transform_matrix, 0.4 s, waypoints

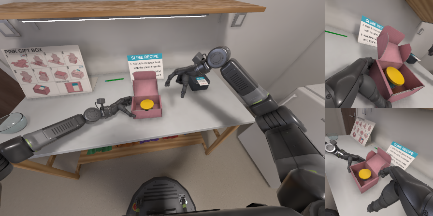R 519 -96 984, -24 35 -91, 82 58 0, 92, tips 15 -7 124, 24 100 125, 6 101 125, -10 40 66, -21 39 59. L 538 125 842, 2 -89 -46, -100 -2 0, 96, tips 16 17 120, 21 -114 118, 5 -109 125, -13 -110 120, -28 -106 101. Base. Head -4 45. Camera 112 -5 1334, 64 -5 -77, -7 -100 1
right matrix: -0.525 0.815 -0.244 0.519 0.737 0.579 0.348 -0.096 0.425 0.003 -0.905 0.984; gripper: 0.092; thumb: 0.015 -0.007 0.124; index: 0.024 0.100 0.125; middle: 0.006 0.101 0.125; ring: -0.010 0.040 0.066; little: -0.021 0.039 0.059
left matrix: 0.006 -1.000 0.017 0.538 -0.455 -0.018 -0.890 0.125 0.890 -0.003 -0.456 0.842; gripper: 0.096; thumb: 0.016 0.017 0.120; index: 0.021 -0.114 0.118; middle: 0.005 -0.109 0.125; ring: -0.013 -0.110 0.120; little: -0.028 -0.106 0.101
base: 0.000 0.000 0.000
head: -0.068 0.794

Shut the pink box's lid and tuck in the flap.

right gripper: 0.096; thumb: 0.015 -0.012 0.123; index: 0.021 0.106 0.124; middle: 0.005 0.105 0.125; ring: -0.014 0.068 0.118; little: -0.022 0.048 0.098
left matrix: 0.009 -1.000 0.013 0.538 -0.456 -0.015 -0.890 0.124 0.890 0.002 -0.456 0.842; thumb: 0.014 0.011 0.121; index: 0.021 -0.108 0.121; middle: 0.004 -0.096 0.127; ring: -0.013 -0.106 0.121; little: -0.028 -0.105 0.102
head: -0.067 0.794
